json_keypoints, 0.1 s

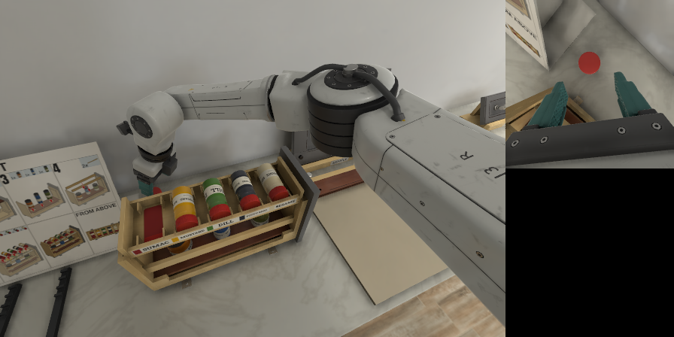R 946 287 162, 21 28 -93, 80 -60 0, 68. Base. Head -20 46. Camera 518 167 584, 65 -24 -72, -34 -94 0
{"arm": {"points": [920.7, 253.5, 274.1, 911.3, 314.0, 161.9, 981.5, 260.9, 161.9]}, "base": [0.0, 0.0, 0.000], "head": [-0.349, 0.803]}

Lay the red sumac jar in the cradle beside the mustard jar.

{"arm": {"points": [920.6, 252.6, 241.2, 911.5, 314.0, 129.5, 981.7, 260.8, 129.3]}, "base": [0.1, -0.1, 0.000]}
